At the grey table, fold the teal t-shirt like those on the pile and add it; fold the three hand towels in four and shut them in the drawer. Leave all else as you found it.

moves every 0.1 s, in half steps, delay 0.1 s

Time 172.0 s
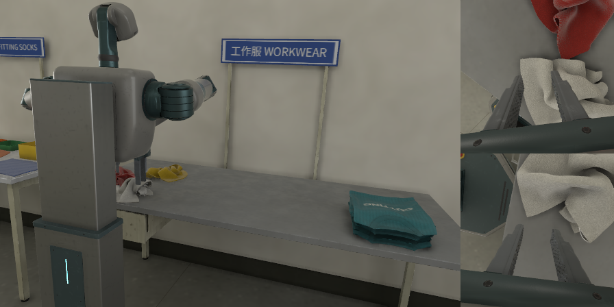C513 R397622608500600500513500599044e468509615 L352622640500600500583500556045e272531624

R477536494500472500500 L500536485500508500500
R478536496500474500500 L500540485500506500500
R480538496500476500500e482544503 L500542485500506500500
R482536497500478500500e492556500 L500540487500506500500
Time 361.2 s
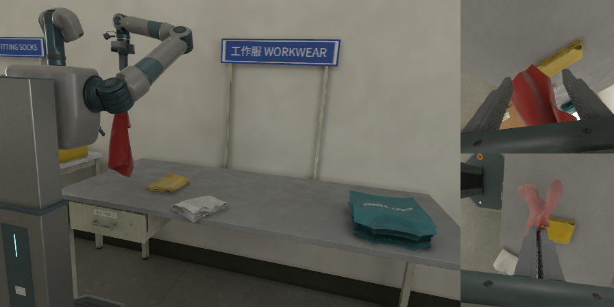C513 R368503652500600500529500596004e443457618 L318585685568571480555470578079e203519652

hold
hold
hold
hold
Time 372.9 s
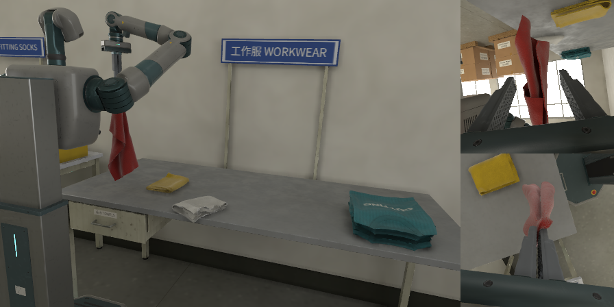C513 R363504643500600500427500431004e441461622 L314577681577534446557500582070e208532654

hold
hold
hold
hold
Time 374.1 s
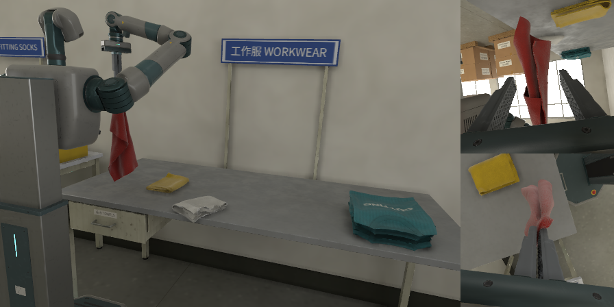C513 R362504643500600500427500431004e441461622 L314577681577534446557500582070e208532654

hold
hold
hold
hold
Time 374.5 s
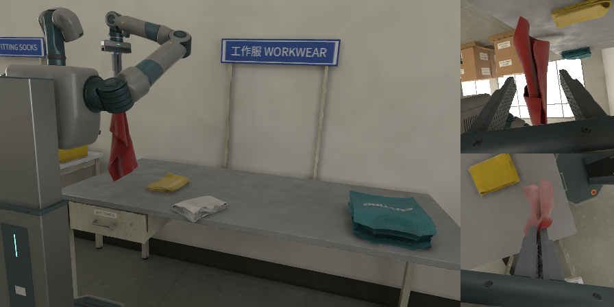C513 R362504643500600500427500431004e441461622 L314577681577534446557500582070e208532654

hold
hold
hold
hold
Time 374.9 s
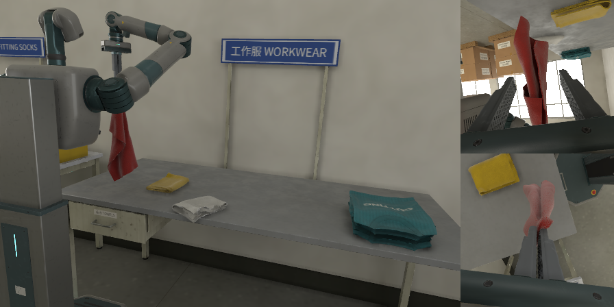C513 R362504643500600500427500431004e441461622 L314577681577534446557500582070e208532654

hold
hold
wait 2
R501496504
R502494512502500499500 L499498498501500502500
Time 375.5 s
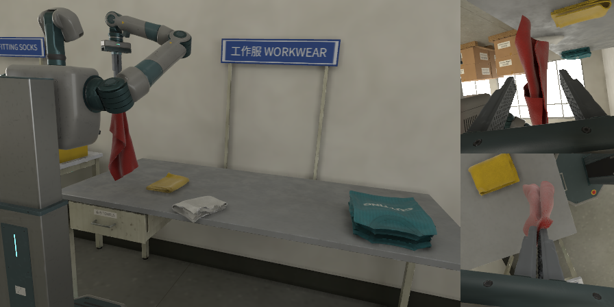C513 R362503643500600500427500431004e441461622 L314577681577534446557500582070e208532654

R502494520 L498498501503498503500
R501494525504502499500 L496498501
R502494529 L494498502503498503500
R501494531504502501500 L494500500503500503500
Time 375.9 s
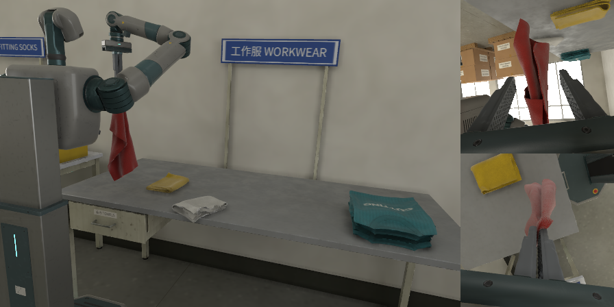C513 R362503647501600501427501432004e439461623 L313577681577536447556500583070e207532654

R502494535504502501500e489502505 L494500500504498505500
R503494539506502498500 L494500502502498506497
R504494541 L494500502502498506500
R502494541506502498500e486490502 L492500502504498505500
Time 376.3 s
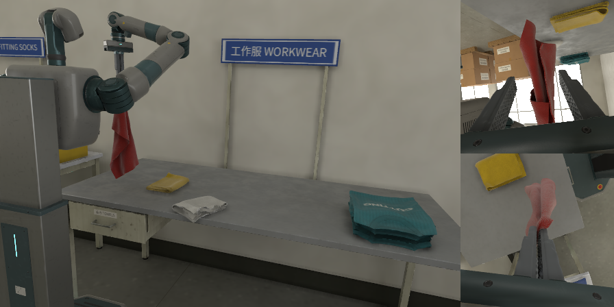C513 R363502654501600503426503433004e437461624 L312578682577539449556501583067e206531653

R503496545506502498500e486480494 L492500502504498505500
R504494547506502498500e484480494 L492498502504498507500
R504494549506502500500 L492500502504498507500
R505494551506502500500 L492500502504498507500
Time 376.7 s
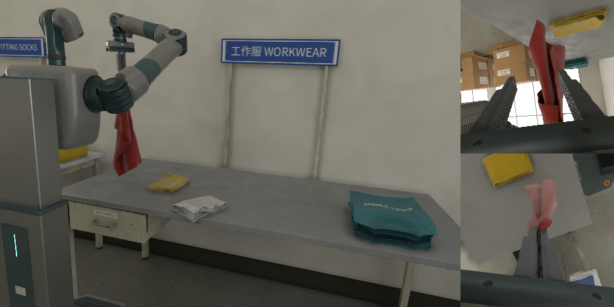C513 R363501662502600505425505434004e435458623 L310578683576542450555501584067e205530653

R506496555508502498500 L492502502504498507500
R507498558508504498500 L493502504504498507500
R507498558508504498500 L491502505505498509500
R507496558508504498500 L490500503505496509497
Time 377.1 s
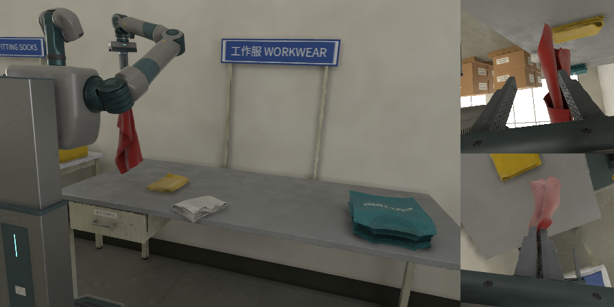C513 R363501672503600508424507436004e432459626 L309579684574547452553501585067e205528652

R510496560508504498500 L490500503507496508500
R512496561508504498500 L490502503507496508500
R513498565510504497500e473504514 L491502505507498508500
R514500569510504497500e471506515 L493502504505498509500
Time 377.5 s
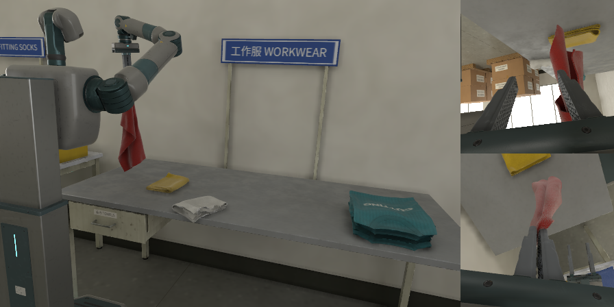C513 R364501681504599511422509438004e429460628 L307579685573551455552501586064e203527651

R517504576512504498500e472510517 L493500504505498509500
R519510582512506498500e468516520 L493502504505496509500
R520516588512506498500e467520522 L493502504507496508500
R522520587512506498500 L493502504507496510497
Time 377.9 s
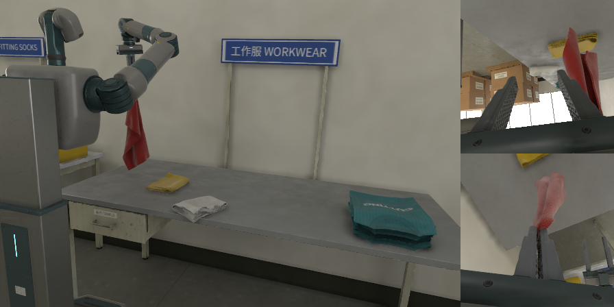C513 R367502697505599516421514441004e423462631 L305580686571557458550501587064e203526651

R521526583511506497500 L495502506507496510500
R521530575513506496500 L495502506505496511500
R518534559514506498500 L497502503505496509500
R513534542514506498500 L495504504505496511500
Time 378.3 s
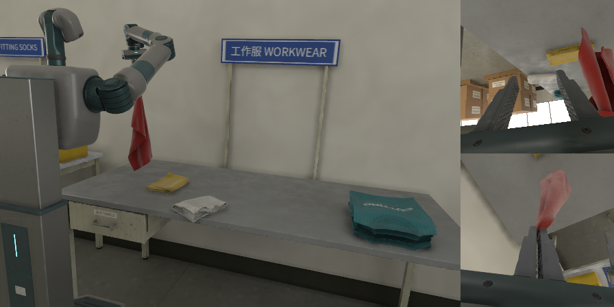C513 R370507711507597522419518445004e419467634 L304581688568563462548501588061e202524650

R507540517508506500500 L497502503507496510500
R500546494502504499500 L499502502507496510500
R494558475496502501500 L499502502507498510500
R490566459494500502500 L499504502507498510497e507486508
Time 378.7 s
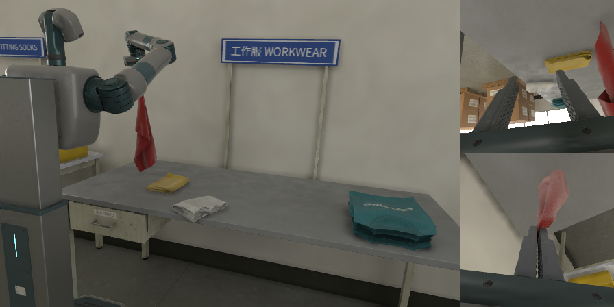C513 R371515714508596525417520448004e422470636 L303582689565568466546500589061e202523650

R489574449494500502500 L499504502507500510500
R487578443494500502500 L501502502507502508500
R487576441494500502500 L502504501507506508500
R486574439492500502500 L502504501507506510500
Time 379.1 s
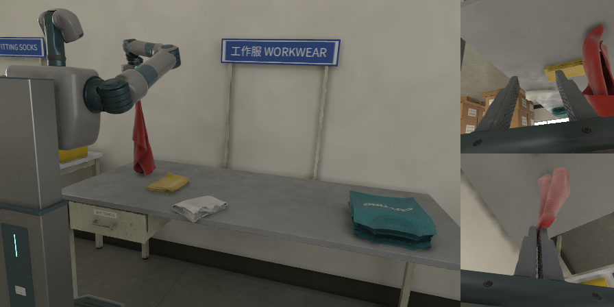C513 R369528707507597523417518447004e429476636 L303582690561573469546499589058e203521651

R485572442492498502500e521530506 L502506501509506510500
R485568444492498502500 L502504501509506510500
R487566443494498502500 L502506501509506508500
R487564443494498502500 L502506501509506508497
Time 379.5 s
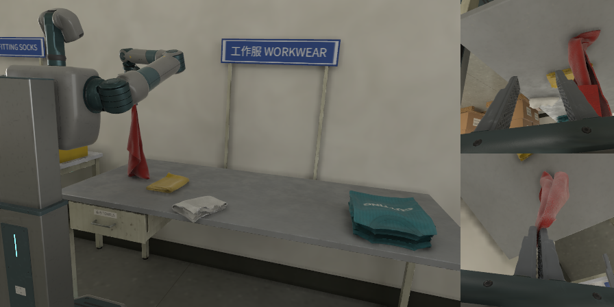C513 R366540697506598519418515445004e433481636 L303584690556577470550498587058e204519653

R489564443494498502500 L502506501509506508500
R488564441494496502500 L503506503507506510500
R488562441494496502500 L505506503507506510500
R486562439494496502500 L505506503507506510500
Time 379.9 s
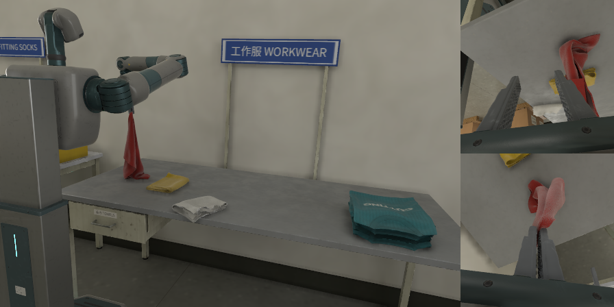C513 R364552688505599516418513444004e436486637 L304585691551581472553496585055e206519655

R488560439494498502500 L504508501509506508500
R486560439494498502500 L504508501509506508497
R488560439494496502500e502530508 L506508500509506508500
R488558439494496500500e502530508 L507508502509506508500
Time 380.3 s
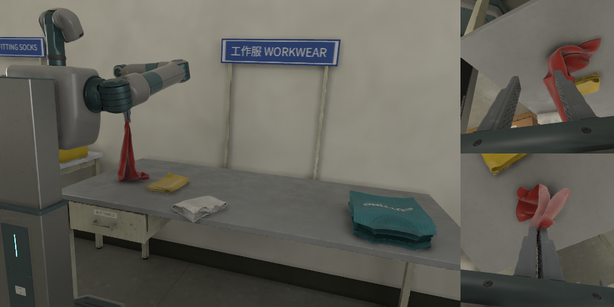C513 R361562678504599513419511442004e438491638 L304587692546585474556495583055e208518656

R488558439494496502500e502528506 L507508502507506508500
R488558441494498502500 L507510502507504510500
R491558442494498502500 L509508502507504510500
R489556443494496502500 L509508502509504508500
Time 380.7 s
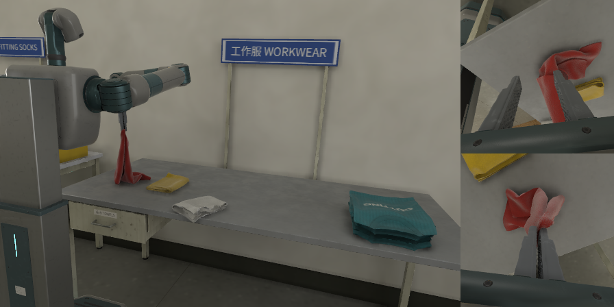C513 R359573669503599510420509440004e438496639 L305589693540588476559495581052e210518658

R489556443494496502500 L509508502509506508500
R490556445 L509508502509506508500
R490556445494496502500 L509508502507506508497
R490552447 L511508501507504508500
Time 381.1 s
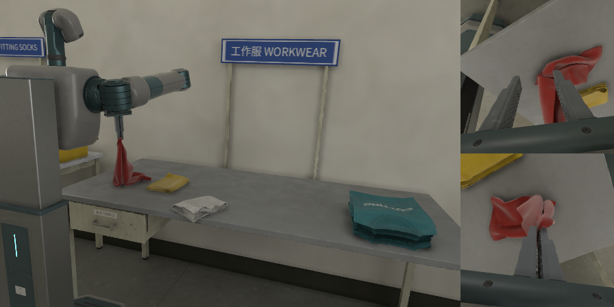C513 R357583659503600508421507439004e438502640 L306591693535591479562494578052e213517660

R491552448494498502500 L511510501506504507500
R491552448496498501500 L511510501508504506500
R491550450496498501500 L511508501506506507500
R491548450497496503500 L511508501507506508500
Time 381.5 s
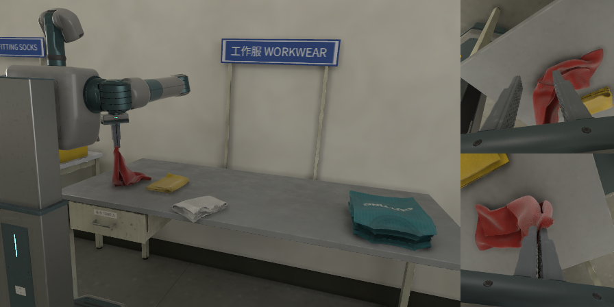C513 R355592651502600505422505438004e436508641 L308593694531593482564494577049e215517662

R492548452 L511508501507504508500
R492548454 L511508501506504507500
R492546454496498501500 L513508500506504507500
R493544456 L511508501506504507497
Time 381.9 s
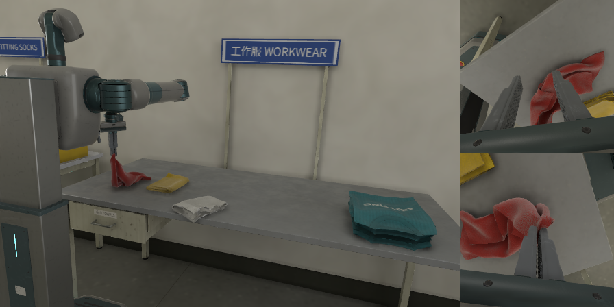C513 R354601643501600504423503436004e435515642 L310594695527595484566494575049e219517665

R494542458 L512508498506504507500
R494540458498498501500 L510508499506504505500
R494538460498498501500 L510506499506504505500
R495536462e490526503 L510506499506504505500
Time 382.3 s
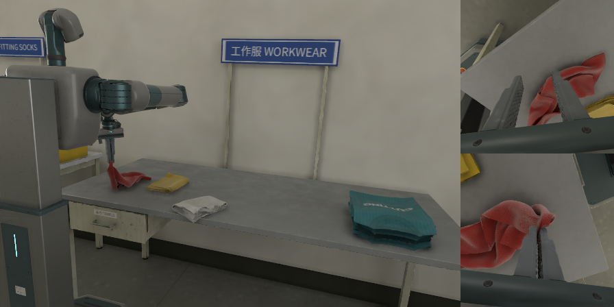C513 R352608637501600502423502436004e433521643 L311596695523596487568494573046e221517666

R495536464498498501500 L510506499506504507500
R497532468 L510506499
R497522476499498502500 L508504500503502503500
R500510487499498502500
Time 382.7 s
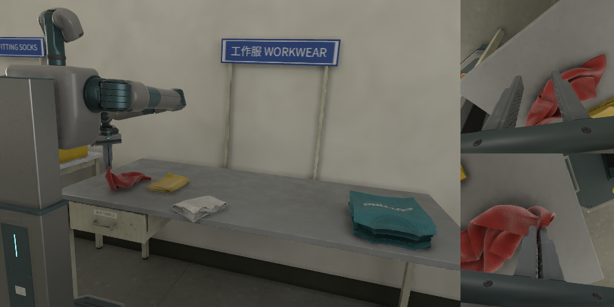C513 R352614631501600502424502435004e431525643 L313598696520597489570494571046e224516668

R500502494
hold
hold
hold
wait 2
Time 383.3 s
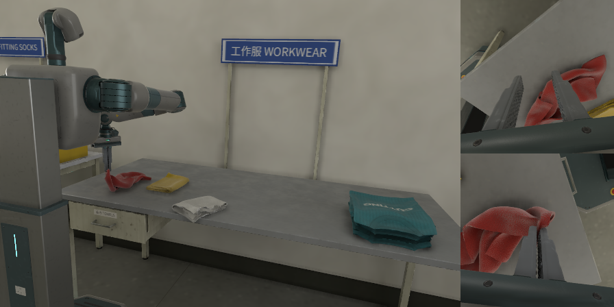C513 R351615630500600501424501435004e432526643 L313598696520597489570494571046e224516668

R499498498
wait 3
R501508489 L505500496501500502500
R498518480 L508502498503502503500
R498526473498498501500 L510504497
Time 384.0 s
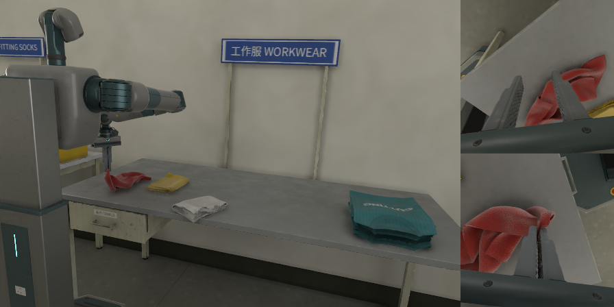C513 R351616630500600501424501435004e431526643 L313598696520597489570494571046e224516668

R496526472 L508504500504502505500
R496524474 L508504498503502503500
R497520476 L508502498503502503500
R498518480 L508502498503502503500
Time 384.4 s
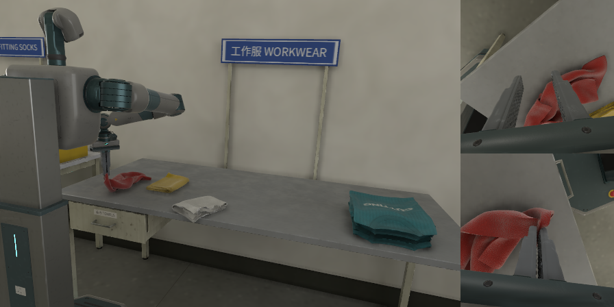C513 R350621625500600500425500434004e429532643 L315599696517598491571494570046e226516670

R499516482498498501500 L508502498503502503500
hold
hold
R501500496
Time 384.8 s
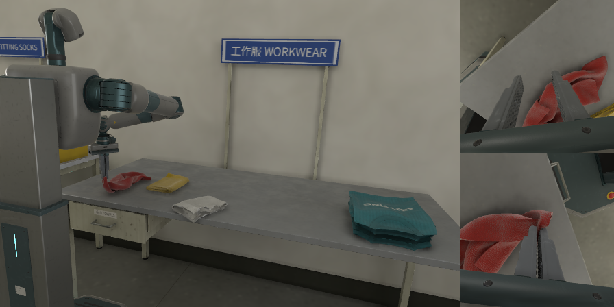C513 R350623623500600500425500434004e429534643 L316600696515598492572494569046e228516671

hold
hold
L513498481502504499500
L525498465504510499504e512496507
L540500444504516499500e522496512
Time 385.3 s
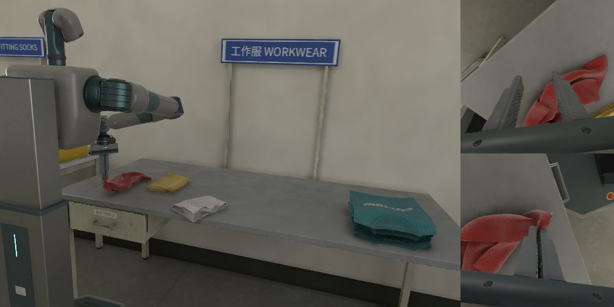C513 R350623623500600500425500434004e429534643 L317600695516598493573494568046e228516671

L549502433506520498508e527498515
L559508424508524498500e539506519
L565514418508528498504e542510523
L566520413509530495500e554514526
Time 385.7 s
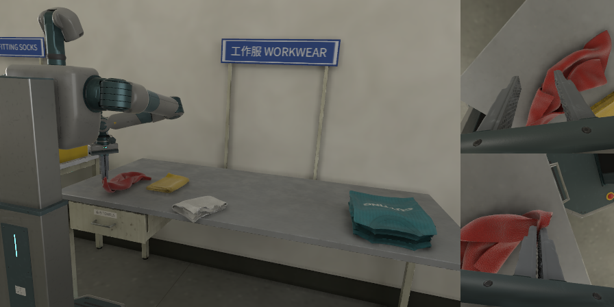C513 R350623623500600500425500434004e429534643 L326601682516599495582490556058e234516674

L568526413509532495505e559518524
L565532418509534495500e564524525
L560538423511536495505
L555544431511536497500
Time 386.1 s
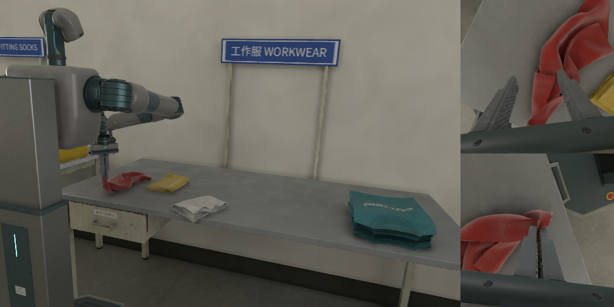C513 R350623623500600500425500434004e429534643 L336606670517598497590486541068e241518677

L549548441511536495504
L542550454511536495500
L537552462509536495504
L527552473510532497500
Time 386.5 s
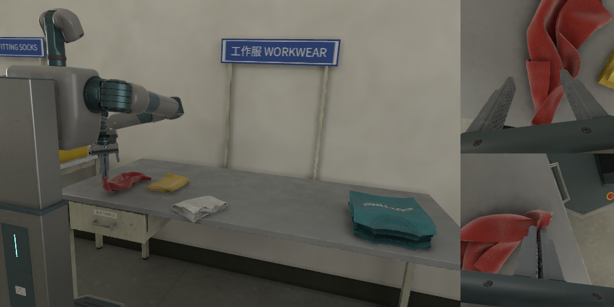C513 R350623623500600500425500434004e429534643 L345615660519598500597481517076e253526680

L521552481508526498500
L516554489506518498500
L511554495
L506552498
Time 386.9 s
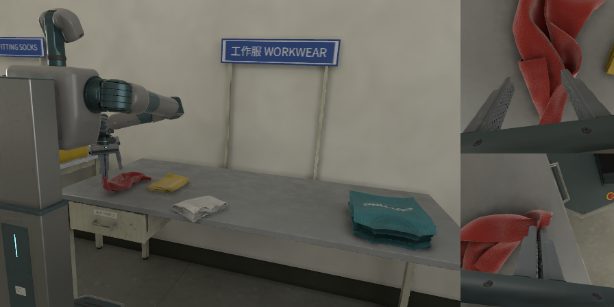C513 R350623623500600500425500434004e429534643 L348625658520598500598480504076e257533681

L504544499
L503528497
hold
hold
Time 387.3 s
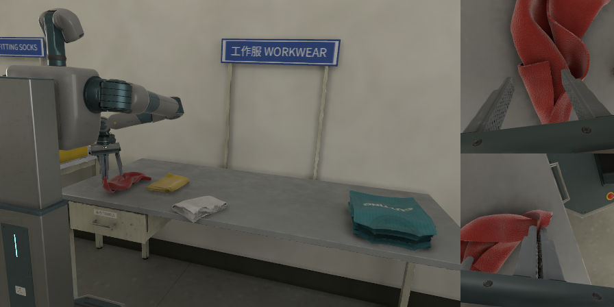C513 R350623623500600500425500434004e429534643 L349631658520598501598480504076e258537680

L499498498
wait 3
L501504498
L501512498500500500497
L501522498
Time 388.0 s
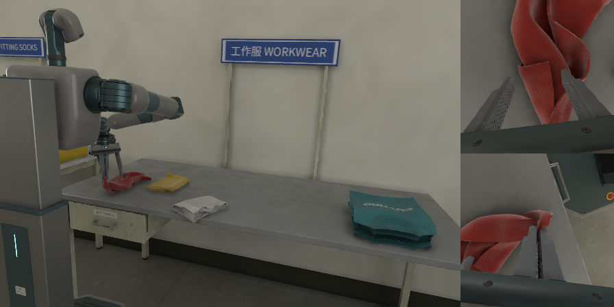C513 R350623623500600500425500434004e429534643 L348631658520598501598480504076e258537680

L501526498
L503530497
L504530499
L503526497
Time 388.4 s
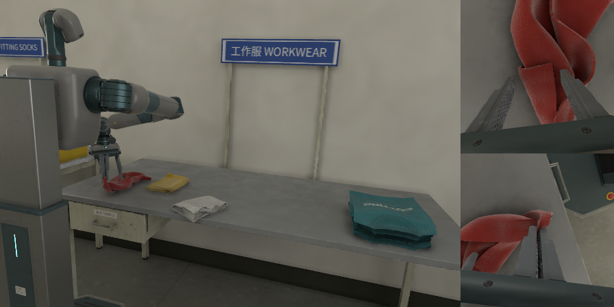C513 R350623623500600500425500434004e429534643 L349636658520598500598480504073e259541679

L501520498
L502512499
hold
hold
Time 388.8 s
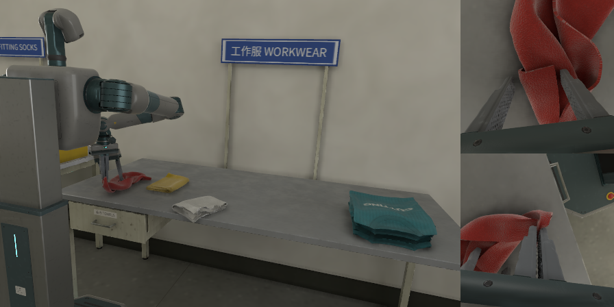C513 R350623623500600500425500434004e429534643 L349640658520598500598480504073e259543679

hold
L497498497502500499490
L493496496500500500481
L489496497
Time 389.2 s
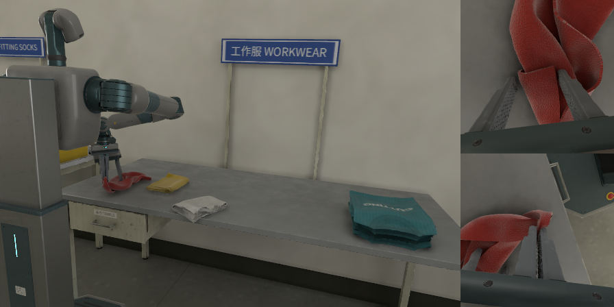C513 R350623623500600500425500434004e429534643 L349640658521598501598479504054e259543679

L487496498500500500490
L489496497
L489496497500500500490
L491496497500500500490
